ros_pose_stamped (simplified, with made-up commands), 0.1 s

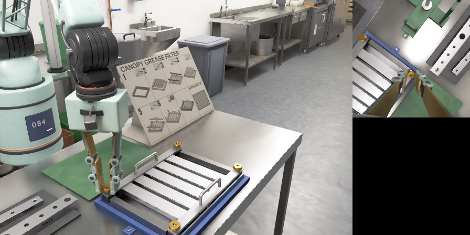R 808 -213 942, 0 0 -100, -87 -49 0, 24. Base. Camera 1357 -639 1422, -56 73 -41, 79 61 0
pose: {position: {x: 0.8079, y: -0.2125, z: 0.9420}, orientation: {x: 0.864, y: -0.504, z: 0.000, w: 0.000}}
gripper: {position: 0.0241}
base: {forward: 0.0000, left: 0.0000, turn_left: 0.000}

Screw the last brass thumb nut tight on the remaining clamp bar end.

pose: {position: {x: 0.8075, y: -0.2117, z: 0.9411}, orientation: {x: 0.760, y: -0.649, z: 0.000, w: 0.000}}
gripper: {position: 0.0161}
base: {forward: 0.0000, left: 0.0001, turn_left: 0.000}
